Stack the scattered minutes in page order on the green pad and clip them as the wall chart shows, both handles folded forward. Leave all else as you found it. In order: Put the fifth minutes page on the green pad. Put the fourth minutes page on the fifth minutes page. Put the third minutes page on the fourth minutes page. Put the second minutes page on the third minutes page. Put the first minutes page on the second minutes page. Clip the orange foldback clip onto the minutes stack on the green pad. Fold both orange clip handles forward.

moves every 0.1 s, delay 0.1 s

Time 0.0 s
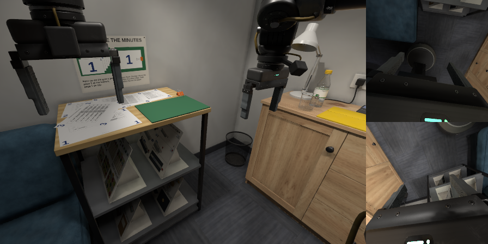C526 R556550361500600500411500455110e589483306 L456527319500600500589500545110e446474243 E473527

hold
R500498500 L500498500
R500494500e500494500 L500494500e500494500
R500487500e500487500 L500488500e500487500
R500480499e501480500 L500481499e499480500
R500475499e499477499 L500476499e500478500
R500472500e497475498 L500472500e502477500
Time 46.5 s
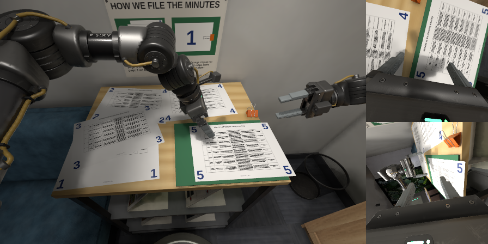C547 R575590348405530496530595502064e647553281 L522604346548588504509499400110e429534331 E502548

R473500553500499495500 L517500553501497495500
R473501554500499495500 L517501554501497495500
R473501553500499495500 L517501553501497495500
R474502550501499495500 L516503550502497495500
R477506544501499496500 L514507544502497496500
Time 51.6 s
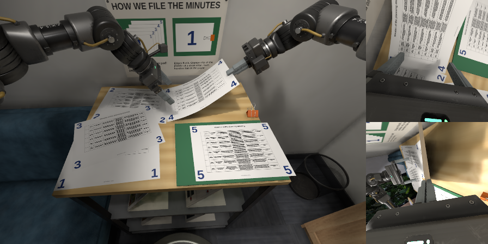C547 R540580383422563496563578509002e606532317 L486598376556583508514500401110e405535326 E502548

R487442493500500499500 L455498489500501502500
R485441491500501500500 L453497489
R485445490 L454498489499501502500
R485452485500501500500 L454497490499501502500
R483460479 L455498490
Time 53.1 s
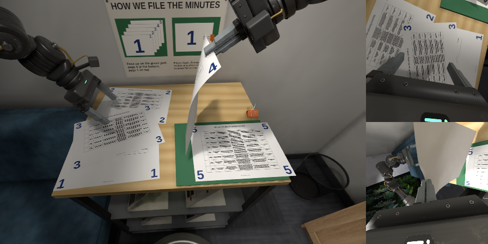C547 R511541335423564501564577505002e618515303 L439596348547588505509501400110e365531299 E502548

R485503453500501500500 L510501455499501503500
R497506461 L510502455499502503500e492498490
R520512477 L511502454499502503500e493496491
R540517491499500500500 L514501458e498495495
R554520500 L528503472499501502500e511494513
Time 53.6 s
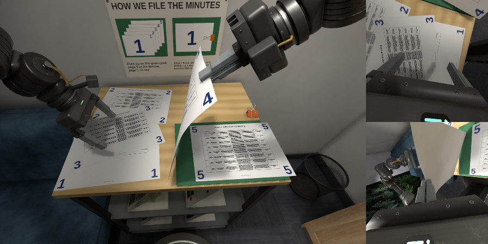C547 R511545317423564503564577504002e623516300 L444597326543590503507500400110e361531293 E502548

R557522503 L543504489e527492531
R556524504 L553506499e540491542
R554528504 L554506502e544492541
R550531503 L553506501e546494538
R547534502 L552505500e548496535
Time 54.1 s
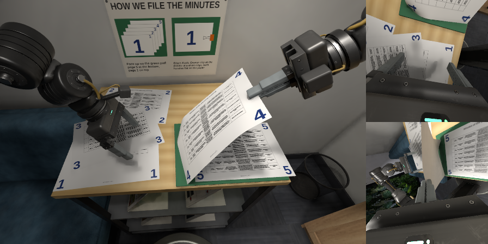C547 R537556318423564502564577504002e642529284 L465599321541591502506500400110e374527306 E502548

R545537502500500501500 L553505500e550496532
R543540503500500502500 L553505501
R541543503500500504500 L553506501
R538544503500500505500 L552505501
R534545501499500507500 L547507501
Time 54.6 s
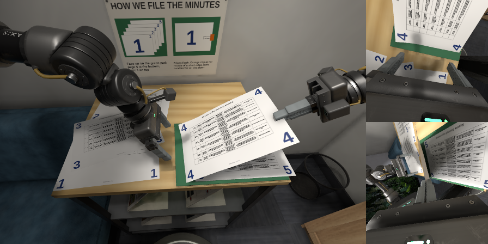C547 R559575319420561502561579504002e653542268 L491602322541591502506499400110e399525322 E502548

R531545501499500509500 L543507501
R527545502499501512500 L538508501e539502510
R522544502499501515500 L533508501
R516539501499500517500 L520505501
R512536500499500518500
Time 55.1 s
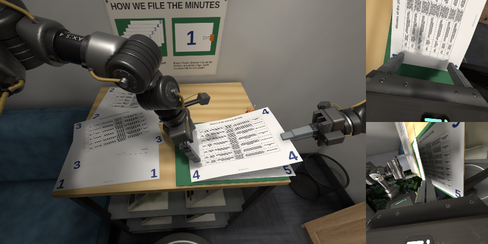C547 R572597320410544501544590502002e657553257 L510606322542591502506499400110e421527328 E502548

R508532501499501518500
R505528500499501518500
R503518499500501512500
R502508499500500506500
R500500500500500501500
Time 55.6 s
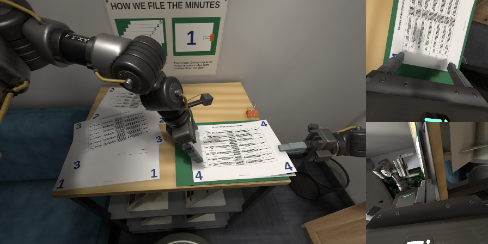C547 R576610320402519501519598501002e656562257 L511606323542591502506500400110e423528329 E502548

L499500500
hold
R500500500
hold
hold
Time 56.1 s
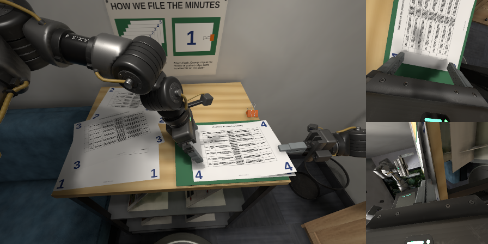C547 R576610320402519501519598501002e656562257 L511606323542591502506500400110e423528329 E502548

R501500499 L503506500
R502500499 L507513500
R503500498500501500500 L510517500
R503500498 L510516500
L507512501
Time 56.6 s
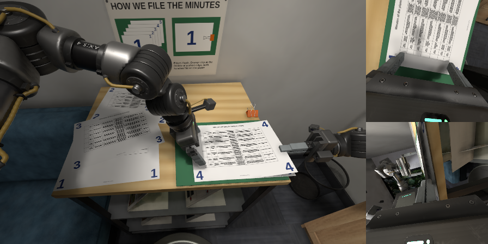C547 R576610320402519502519598501002e656562257 L514611323542591502506500400110e426531330 E502548

R500499500500500500516 L503509500
R499498500
R500497500
R500496500
R500495500
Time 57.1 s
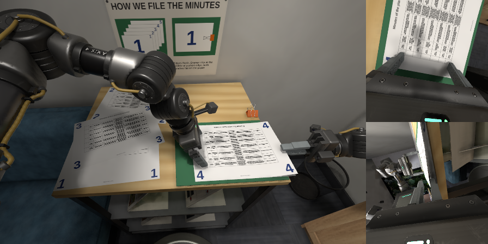C547 R577610320402519502519598501018e657562256 L515613323542591503506500400110e428534331 E502548

hold
hold
hold
hold
R518500502
R531497503500499500540 L499500500
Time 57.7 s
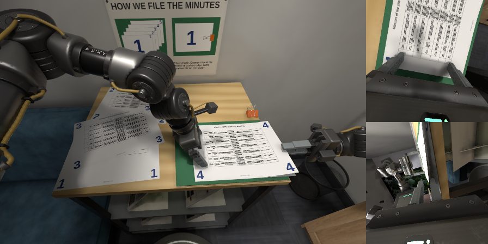C547 R577608320402519502519598501018e657561256 L515613323542591503506500400110e428534331 E502548

R523481503500496497540e501485501 L498486500
R497465504501491494540 L495472502
R473463507501490494535 L484470506500498499500
R458474511500492495500 L471482511500495498500
R450488515500495496500 L462493516500494498500e458496491
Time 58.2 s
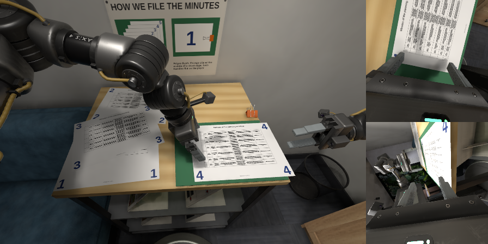C547 R578598322404525492525597504058e656556259 L511605325542591503508500400110e424528329 E502548

R445495518501496497500 L459498519501494498500
R444500518500497498500 L457500519501493498500
R444500518500497498500 L456501517500493498500
R442500518500497498500e476502547 L455501518500493498500
R442500518500497497500e472501547 L455501519500493498500
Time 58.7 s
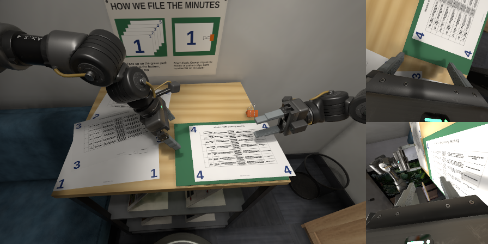C547 R552595330406530486529595506064e649558277 L491604333545589509519500402110e402529324 E502548

R443500518500497497500e468502545 L456501519500493499500
R444500518501497498500e465504545 L456500518501493499500
R444501519501497498500e461503544 L456501518501493499500
R444501519501497498500e459501541 L457502518501493498500
R443500518500497497500 L461505517500494498500
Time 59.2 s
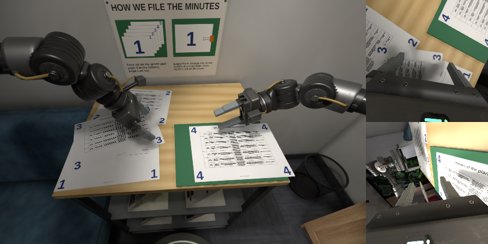C547 R524596339408534480533594508064e633560300 L469605342546588515531500405110e381533314 E502548

R444500518500497497500 L467509514500495499500
R444499518501497497500 L479518509500497499500
R444500518501497498500 L490526504
R443500519501497498500 L497523501
R445501518500497498500 L499514500e500504501
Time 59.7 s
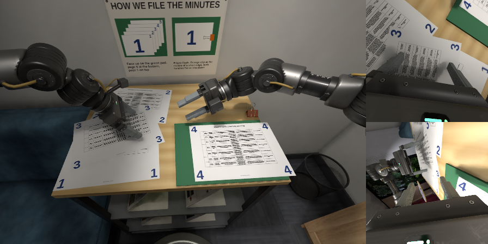C547 R496595348411538475536593511064e609558318 L458612347547587518536499407110e371540307 E502548

R450505516500497497500 L500507500e501501501
R459512512 L501505499
R473523507501499499500 L501504499
R485532503
R495526501
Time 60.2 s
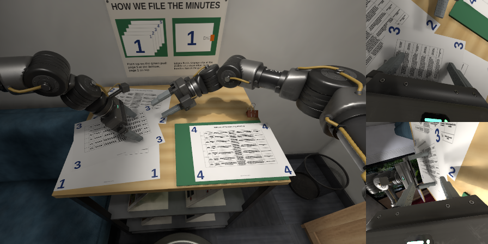C547 R476602354413541471539591513064e584558326 L458615347547586518536500407110e372542307 E502548

hold
hold
R500500500
hold
L500504500500500501490
L500504500500500501490
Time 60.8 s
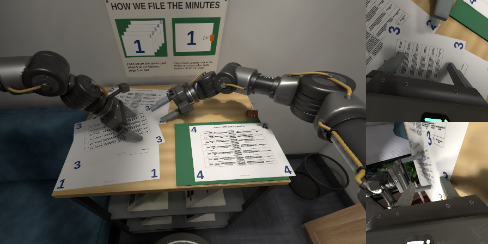C547 R475606354413541471539591513064e582562326 L458615347547586518536500407110e371542307 E502548

L500504500500500501490
L500504500500500501496
hold
hold
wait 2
R498500495
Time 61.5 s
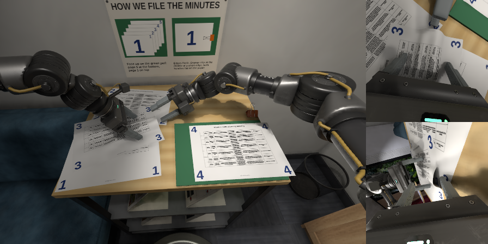C547 R475606354413541471539591513064e581562327 L458615347547587518536500407097e371541308 E502548

R495500489
R491500489
R487500492
R485500495
R485501496 L500503500
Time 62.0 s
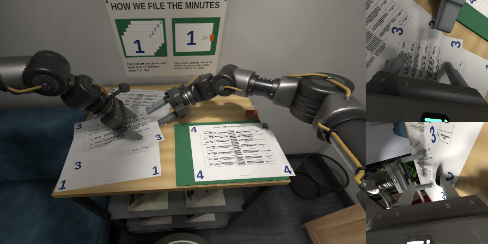C547 R471606350413541471539591513064e581563326 L458615347547587518536500407097e371541308 E502548

R489500497 L500498500
R493500498500500500460 L498491500500500500514
R497500499500500500460 L489480496
R499500499500500500460 L477472491
R500500499500500500460 L465470486
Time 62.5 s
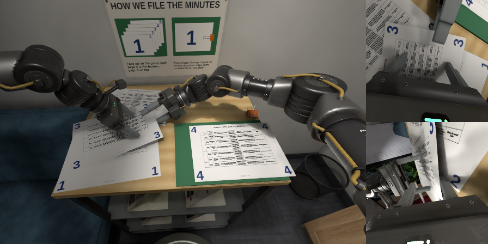C547 R467606349413541471539591513053e578563326 L455610346547587518536500407103e370540305 E502548

R499500499500500500460 L456474483
R500500500500500500469 L451481480e468496456
L451486481e470499455
L467492487
hold
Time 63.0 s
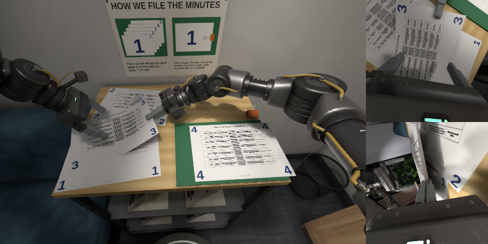C547 R467606349413541471539591513002e578563327 L434599338547586518536500407110e356536287 E502548

R500500500 L499500499
hold
hold
hold
hold
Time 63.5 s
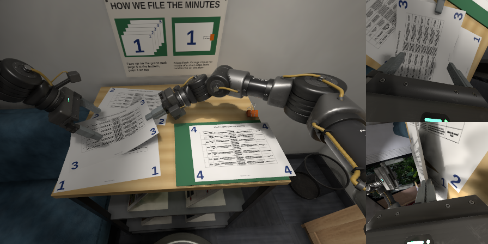C547 R467606349413541471539591513002e578563327 L432599337547586518536500407110e353536283 E502548

hold
hold
R497479499503500493500 L500498499500501501500
R494458498506501487500 L500497497500503501500
R492442497508501483500 L500496495500504501500
R493445495507501483500e480428497 L499497494500504501500
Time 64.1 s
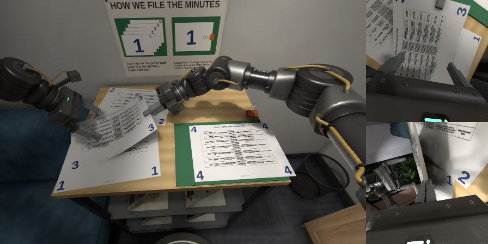C548 R466598348416548473545588516002e576555327 L432598336546587517535500406110e353536283 E502548

R493442495506501488500e483437494 L500496496500504501500
R495441495504502493500e488449492 L501497496499504501500
R495441493501502497500e494460491 L502497496499504501500
R496441493500503499500 L502497495500504502500
R496442492500503500500 L502497495500505502500
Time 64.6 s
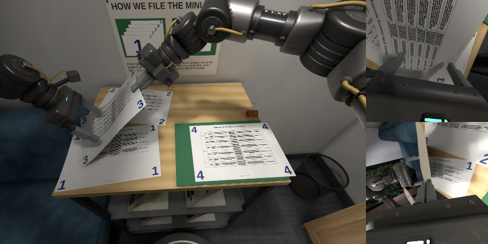C547 R463571346426564480561577521002e571527325 L432597334546588513528500404110e354535284 E502548

R499445490500503500500 L502498494500505501500
R506451487500503500500 L503499493499504501500
R515461485500504500500 L504499492500504501500
R527474481500506500500 L505499492500504501500
R537485477500507500500 L506499491500504501500
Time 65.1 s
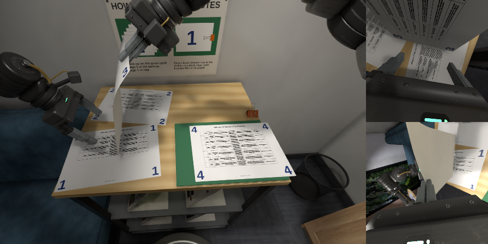C547 R465545341425564485562577517002e574513320 L434596331545589510521500402110e355534285 E502548

R546493474500507500500 L506500490499504501500
R550498472500507500500e557501484 L507500490499504501500
R552500471499507500500 L507501490500504501500
R552501470499507500500 L507501489500504502500
R552503474499507499500 L507501488500504502500
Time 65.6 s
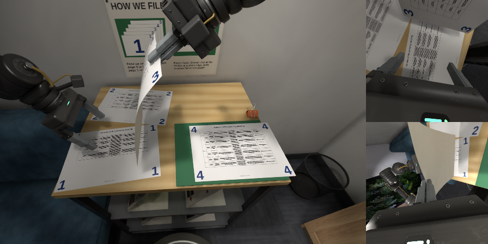C547 R486541328423564495563577509002e599513313 L436596327544590506514500401110e356533286 E502548

R553506478500506499500 L507501489499504501500
R555511487 L507501489500504501500
R556517495 L511502490500504501500
R557521501e546522469 L527503494
R557522503499500500500 L544505499
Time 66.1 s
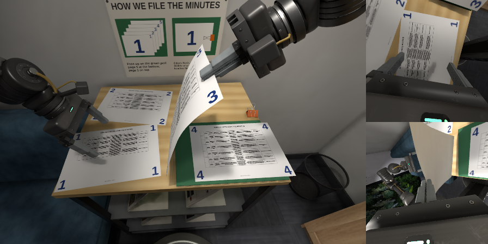C547 R512545320423564501564577504002e624519300 L440597321542591503507500400110e357532288 E502548

R556524504 L555505501e539489543
R556527504 L558505501e545489544
R552531503 L557505500e548491542
R549533503 L556505500e549493539
R545538502499500500500 L555505501
